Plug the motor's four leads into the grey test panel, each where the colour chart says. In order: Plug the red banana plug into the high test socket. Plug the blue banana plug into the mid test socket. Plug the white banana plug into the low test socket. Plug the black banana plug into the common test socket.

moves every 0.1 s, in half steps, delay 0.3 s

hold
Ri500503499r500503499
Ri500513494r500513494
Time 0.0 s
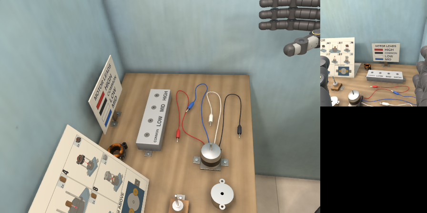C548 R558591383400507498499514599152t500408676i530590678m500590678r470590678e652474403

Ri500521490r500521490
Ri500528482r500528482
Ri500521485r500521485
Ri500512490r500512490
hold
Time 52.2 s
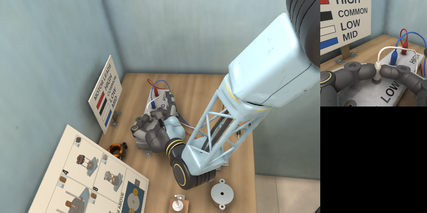C548 R469663388451522584587501550004t500492656i530595676m500519658r470594676e550542321

R504524495
hold
hold
R503516498
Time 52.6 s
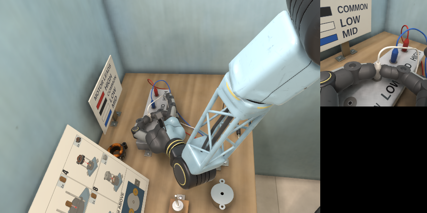C548 R469664388451523584587502550004t500492657i530595676m500519658r470594676e550543322

R503508501
R501500502
R499494503
R499494503
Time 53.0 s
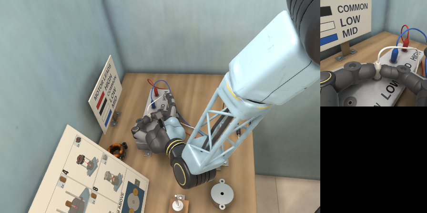C548 R469664388451524584587501550004t500492657i530595676m500519658r470594676e550542322

R501494502
hold
hold
R500498500
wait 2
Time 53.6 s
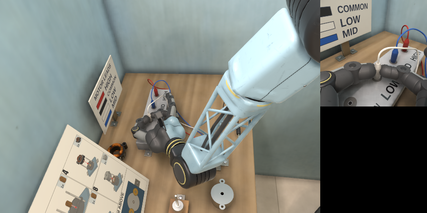C548 R469664388451524584587501550004t500492657i530595676m500519658r470594676e550542322

hold
R500500500500500500500
hold
hold
hold
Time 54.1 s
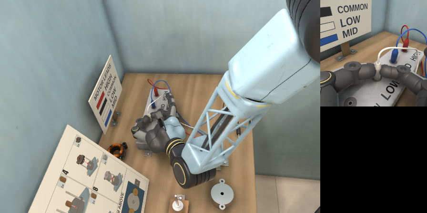C548 R469664388451523584587502550004t500492657i530595676m500519658r470594676e550542322

R500500500500500500500
hold
hold
hold
Rt500517488r500501500
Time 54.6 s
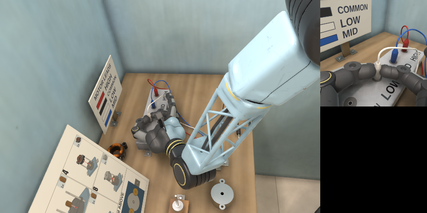C548 R469664388451523584587501550004t500492657i530595676m500519658r470594676e550543321

Rt500511492i500506497m500478488r500507497
Rt500497498i500519489m500490496r500516492
Rt500486502i500522487m500500501r500522487
Rt500484503i500520487m500502502r500516490
Rt500485502i500514490m500503502r500515489
R498500501t500493500i500509493m500503502r500511491
Rt500498499
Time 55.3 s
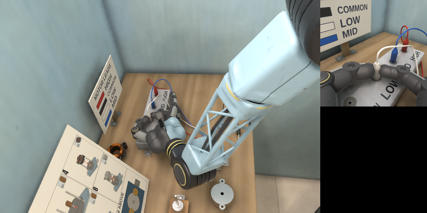C548 R469664388451523584587501550014t500483658i530616664m500519659r470614665e550542321

R500498500i500502498
R508488493496500498500t500501500
R517476485493500497500
R529466478488498496500i500502498m500499499
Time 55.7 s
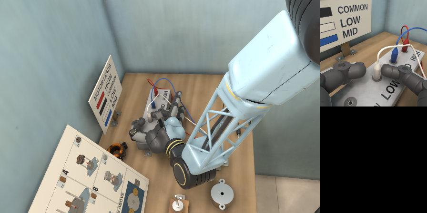C548 R469664388451523584587502550023t500476657i530625657m500522661r470624657e550542321

R542466473483496494500
R554466477471494494500
R562470484462494495500m500499500
R569474487456496496500
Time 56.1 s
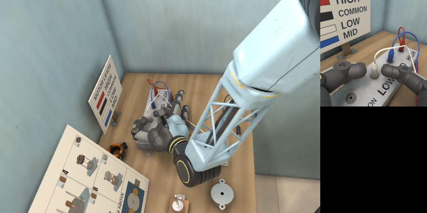C548 R473659384451530582586503551022t500477658i530622659m500522660r470625657e553528322

R573478489451500496500
R575482493449502493500
R575486497449504493500
R574492500449508493500
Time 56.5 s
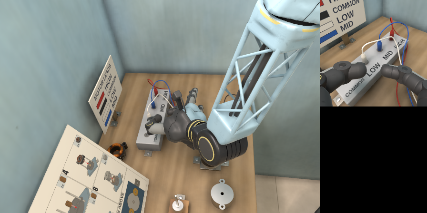C548 R487653379449553568585515551022t500477658i530622659m500521660r470625657e563505335

R574496500450512490500
R574498503452514489500
R575502504451516487500
R572506504454516485500e539464519
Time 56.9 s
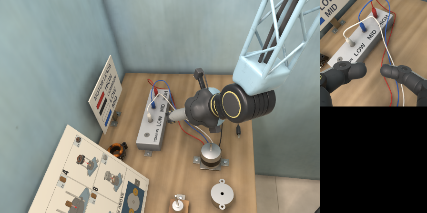C548 R503651378455576547588528538021t500477658i530622659m500521660r470625657e577489351

R566510505458518483500e513470476
R555512502464516482500
R540510504473512486500
R530508503479510489500e464506419
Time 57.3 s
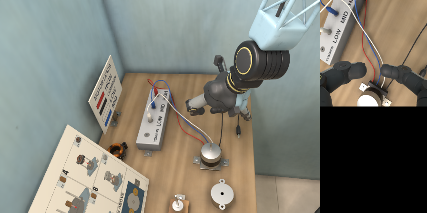C548 R521652377469593521595529514021t500477658i530622659m500521660r470625657e586481356

R531508505484510489500e466512432
R533512504483510487500
R543524505477514481500
R551536507473516474500
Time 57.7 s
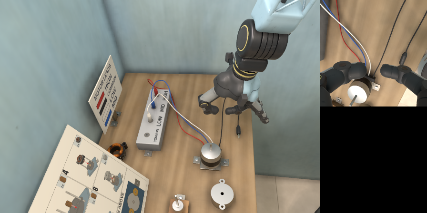C548 R528654377477597508597523503021t500477658i530622659m500521660r470625657e580481342

R545540508477514474500
R534542506485510479500
R520540502492504486500
R508532502
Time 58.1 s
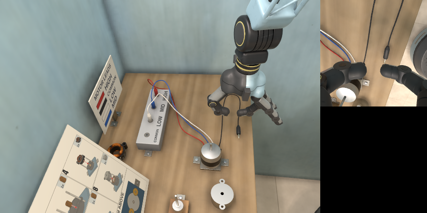C548 R538660378492599493599507489021t500477658i530622659m500521660r470625657e571490335

R503518501
hold
hold
R499516494500502500500t500498500m500502500
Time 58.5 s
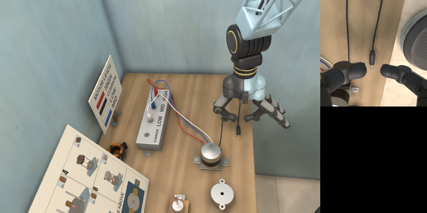C548 R542667379500599487599498486021t500477658i530622659m500521660r470625657e567497336

R496530489500504500500
R497536490m500502500
R498532497
R501528502m500501500
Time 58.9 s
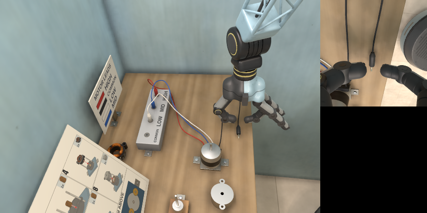C548 R542670378500599487599498485023t500476658i530622659m500522660r470625657e566500336

R501522502
R500514500
R499510498
hold
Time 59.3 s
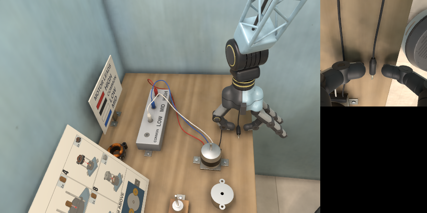C548 R541677377500599488599498485025t500475658i530622659m500523660r470625657e564504339

Rt500499501
hold
hold
Rt500502501i500502498m500497501
Rt500504501m500496501
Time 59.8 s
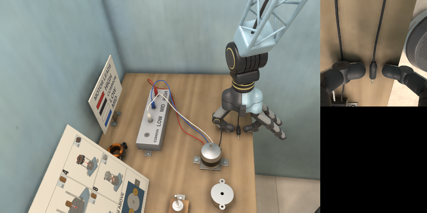C548 R541678377500599488599499485025t500475657i530622659m500524659r470625657e564505339

hold
Rt500503501m500496501
Rt500503501m500496501
Rm500496501
Rt500503501m500496501
Rt500503501m500496501
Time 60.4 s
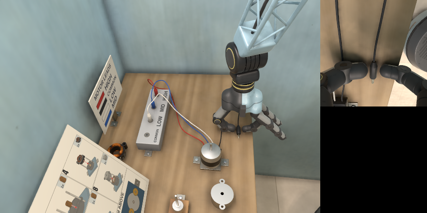C548 R541678377499599488599499485017t500479657i530621660m500519659r470625657e564505339

Rm500496501
Rt500503501m500496501
Rt500501499m500495498r500499501
R502508499499500498500t500508495i500499500m500484491r500495505
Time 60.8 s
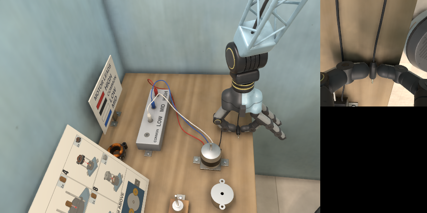C548 R541678377499599488599499485009t500482657i530621660m500514660r470625657e564505339

Rt500515490i500496503m500475482r500493506
Rt500516490i500493506m500474481r500493506
Rt500517491i500494504m500473482r500492506
Ri500496503r500492506
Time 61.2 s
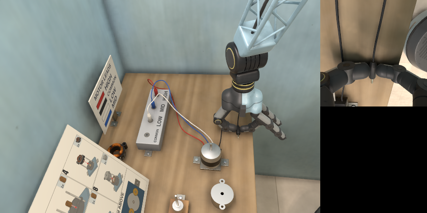C548 R541678377500599488599498485006t500483656i530619662m500512659r470623658e564505339

Ri500496503r500492506
Ri500494504r500492505
Ri500497502r500492505
R500496500r500492505
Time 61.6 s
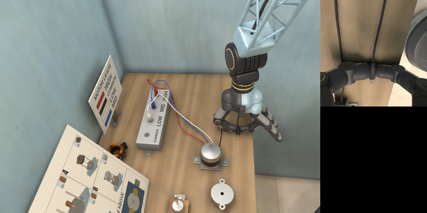C548 R541678377500599488599498485004t500484656i530612668m500511658r470613666e564505339

R500482500501502502500i500499500r500492505
R495464499503500505500
R485444498506494510500i500497501m500473481
R472434496514486515500i500495503r500499500
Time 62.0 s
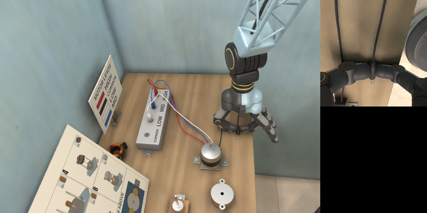C548 R541677377500599488599498485004t500484656i530608670m500511659r470604672e564504338

R459432494523476519500i500494503
R449440493530468519500i500494503r500499500
R445450493533466520500r500497501
R445460493535466519500i500496502
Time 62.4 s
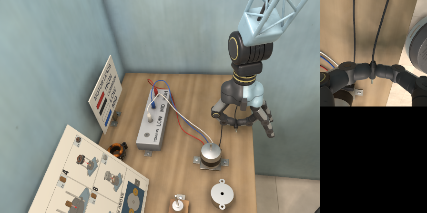C548 R536665377491600495599508492004t500484656i530603672m500511659r470599675e572490336

R446466495536468518500i500496501r500497501
R440470494538468517500e531488563
R436472494541468518500e512502539
R434476491541470518500
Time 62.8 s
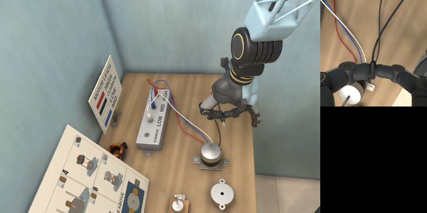C548 R523654376474595518594521525004t500484656i530597676m500511659r470596676e580481342

R434480491541472518500
R432486492542474517500
R430490493545476517500
R430494493546478519500
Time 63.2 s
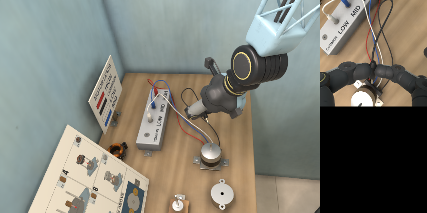C548 R510649375459584535585520549004t500484656i530595676m500511659r470595676e579483345

R430500493546482519500
R427504495547490521500
R424510494548496522500
R427516495547502523500
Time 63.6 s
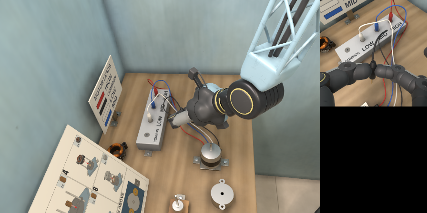C548 R495646374442564551572510569004t500484656i530595676m500511659r470595676e570493336

R434522495539510523500
R441528498530518524500
R452536501519520521500
R465540504512520516500
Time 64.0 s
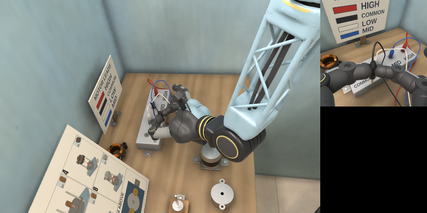C548 R478647373434534567570496571004t500484656i530595676m500511659r470595676e557515322

R481536507503514510500
R490530503499508505500
R495516503
hold
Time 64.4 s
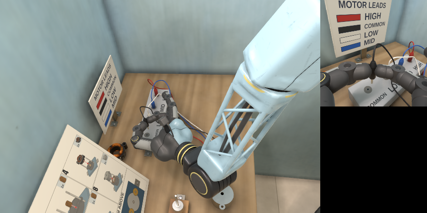C548 R469655374442517580580497559004t500484656i530595676m500511659r470595676e551535317

hold
hold
R502506499498498501500
R502514496
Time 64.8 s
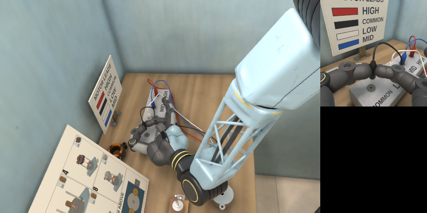C548 R468657374443516580581499558004t500484656i530595676m500511659r470595676e551538317

R501516497
R498512501
R499510503t500518489i500500501m500471480r500499500
R499508503e499508494
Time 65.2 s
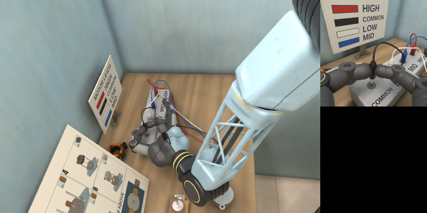C548 R468659374442517580581500559004t500484656i530595676m500511659r470595676e551539317

R500508500
R500506500
hold
hold
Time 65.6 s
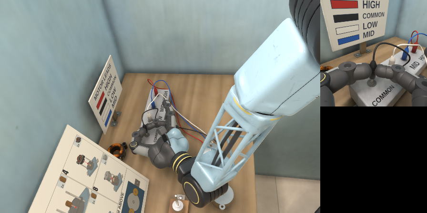C548 R468661374442516580581499559004t500484656i530595676m500511659r470594676e550541317

hold
R502504496
R504506495497500499500
R504508495493500497500
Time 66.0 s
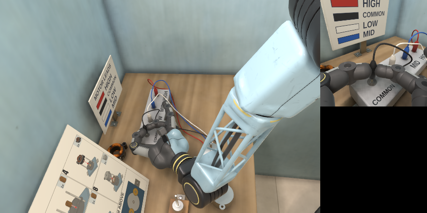C548 R468662374442517580581500559004t500484656i530595677m500511659r470594676e550542317

R504510495491500493500
R504510495490500492500
R504510495490500492500
R504514495492500495500
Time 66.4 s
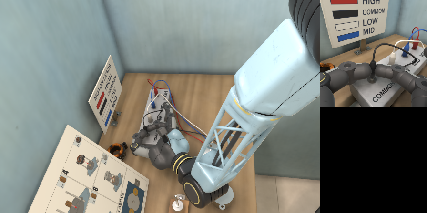C548 R468663374443521579581500559004t500484657i530595677m500511660r470594676e550540318

R506518494
R506520494
R506518494t500520488m500470478
hold
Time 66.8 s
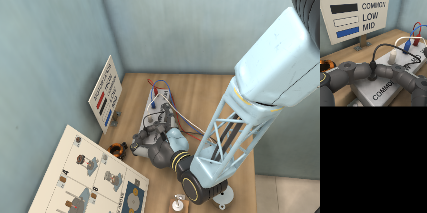C548 R468664374443525578581500559004t500484657i530595677m500511660r470594676e551539319

R506518494498500497500
hold
hold
R504512495
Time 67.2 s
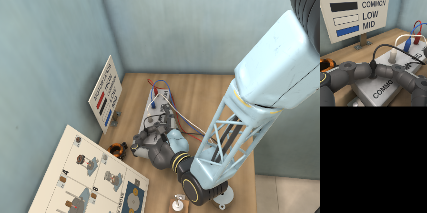C548 R468665374443525578581500559004t500485658i530595677m500512661r470594676e551540319

R503504498
R503498498
R502494499
R502492499
hold
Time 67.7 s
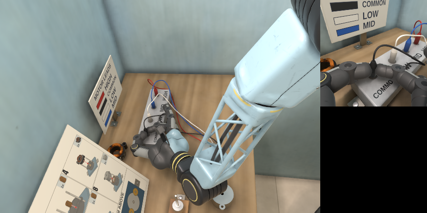C548 R468665374443526578581500559004t500485658i530595677m500512661r470594676e551538319

R502494499
hold
hold
R502496499t500511495i500508496m500480489r500508497
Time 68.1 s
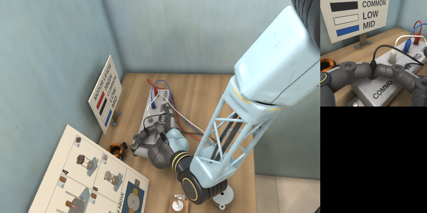C548 R468664374443526578581500559004t500485658i530595677m500512661r470594676e551538320

R502498499t500490508i500520488m500507506r500517491
Rt500474511i500521487m500528511r500522487
R502498499t500470510i500516489m500534511r500520486
Rt500475506i500514489m500530507r500515489
R502500499t500488502i500510492m500512502r500510492
R502498496t500496501
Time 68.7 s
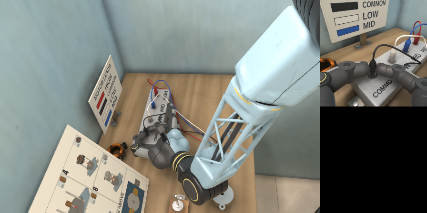C548 R469664373443526578581500559041t500467668i530615665m500532671r470615665e551538319

R502496496m500498500
R502492496
R506486494t500500499
R511476487497498499500
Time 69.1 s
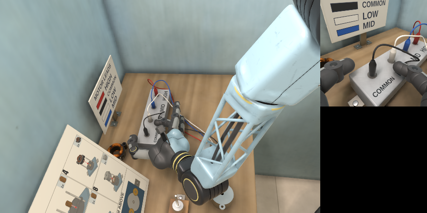C548 R469664373443526578581500559067t500454671i530624657m500544673r470624657e551537319

R517466478495498496500
R524452470490496492500t500500501
R526442466483494487500
R526436466478490483500
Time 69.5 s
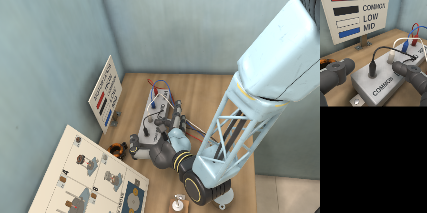C548 R471659370443528577580500560065t500455670i530624657m500543673r470624657e552530319

R526434466474488480500
R528434465472488477500
R526436466474488476500e562386519
R522446471479490480500
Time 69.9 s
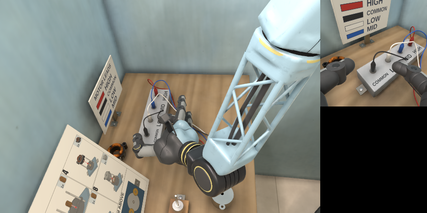C548 R477646362442546567576500565065t500455671i530624657m500543673r470624657e560507322

R517458474484492484500
R512470481488494488500
R511480487493496492500
R506490494
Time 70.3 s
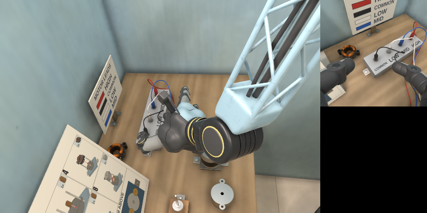C548 R482635355445562556571501570065t500455671i530624657m500543673r470624657e572487325

hold
hold
hold
hold
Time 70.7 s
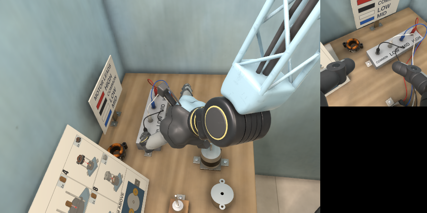C548 R483632353446567552570500572065t500455671i530624657m500543673r470624657e575483325

R500500500
hold
hold
hold
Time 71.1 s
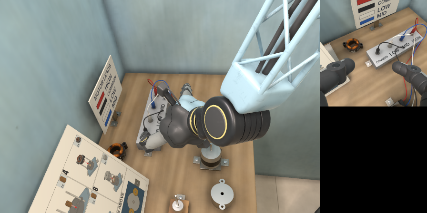C548 R483632353446567552570500572065t500455671i530624657m500543673r470624657e575483325

hold
hold
hold
hold
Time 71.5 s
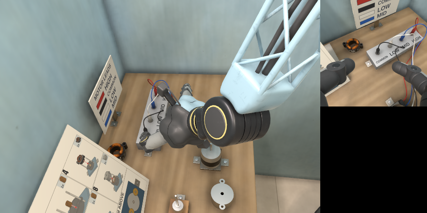C548 R483632353446567552570500572065t500455671i530624657m500543673r470624657e575483325

done
